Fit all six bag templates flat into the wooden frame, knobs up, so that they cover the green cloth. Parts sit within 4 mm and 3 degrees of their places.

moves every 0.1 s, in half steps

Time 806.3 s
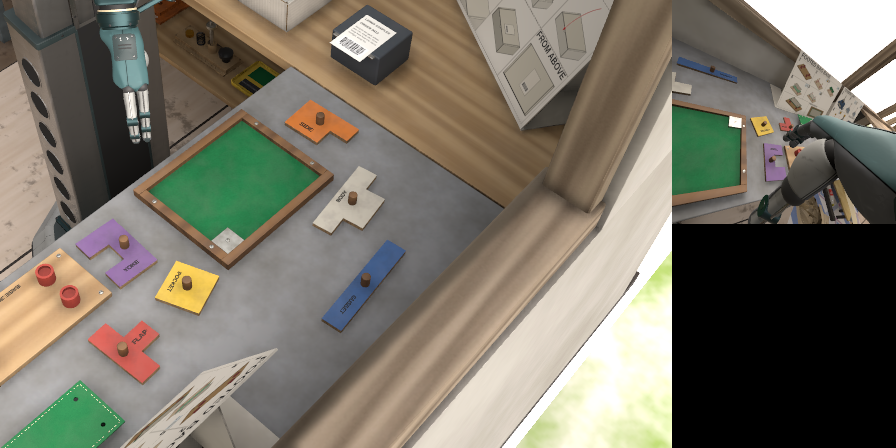C553 R437775513501600500516500401096t515488623i524605624m506606625e436645498

hold
hold
Ri501500500
Ri502500500m501500500
Rm502500500
Rm502500500
hold
Ri501500500
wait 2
R500504500
R500516500e500516500
R500532500e500532500
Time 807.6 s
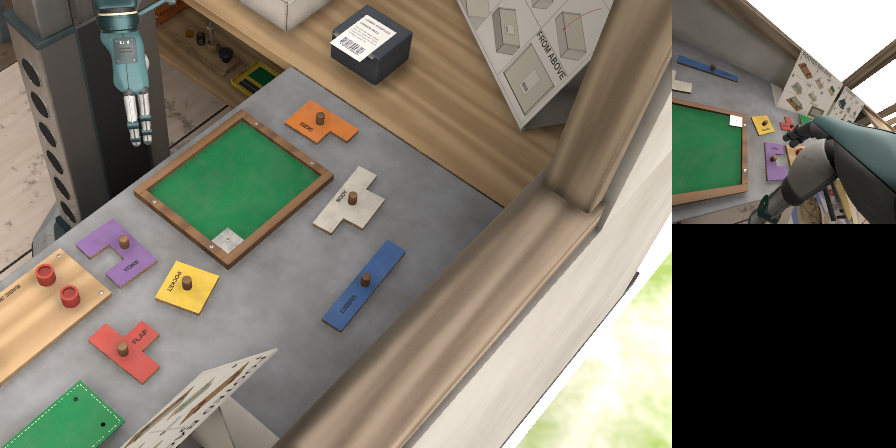C553 R437778513501600500516500401096t515488623i524605624m506606625e436647498

R500544500e500544500
R500552500e501554498
R500550500e501552498
R500542500e500542500
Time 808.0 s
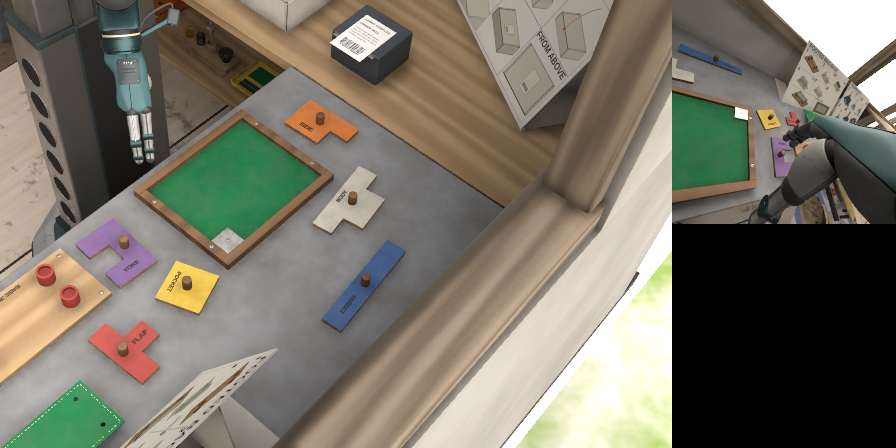C553 R437788513501600500516500401096t515488623i524605624m506606625e436658498

R500540500e500540500
R500540500e500540500
R500540500e500540500
R500536500e499534502
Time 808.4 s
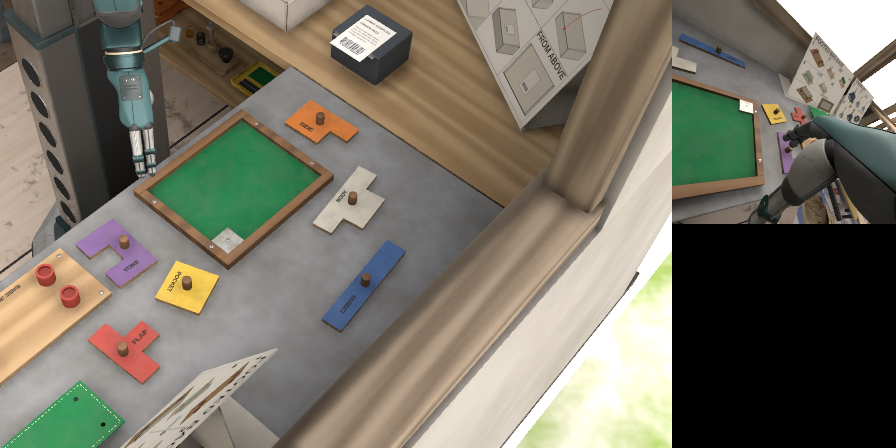C553 R438798513501600500516500401096t515488623i524605624m506606625e436667498

R500524500e500522504
hold
hold
hold
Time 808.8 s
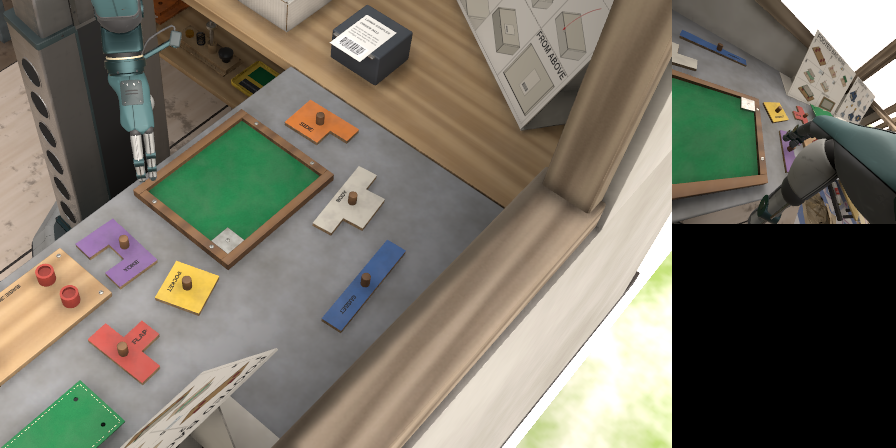C553 R438800513501600500516500401096t515488623i524605624m506606625e436669498

hold
R500502500
R500502496
R505500480
R508500463
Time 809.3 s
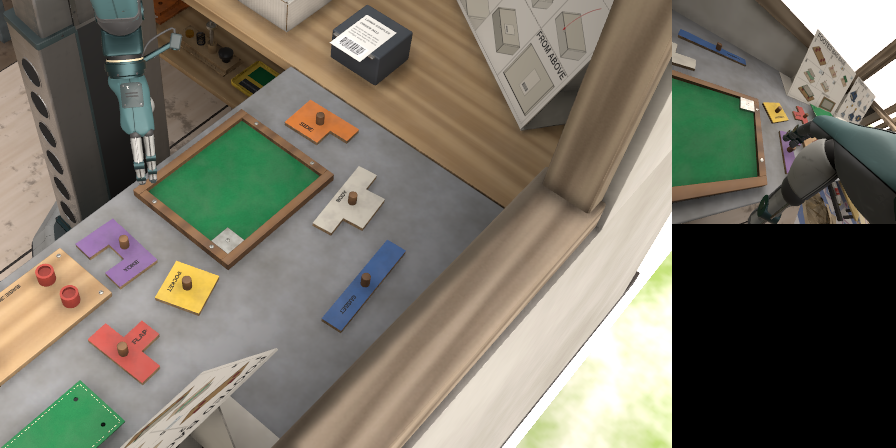C553 R438800511501600500516500401096t515488623i524605624m506606625e436669498

R509500457
R507498460500498500500
R504498477
R502500492
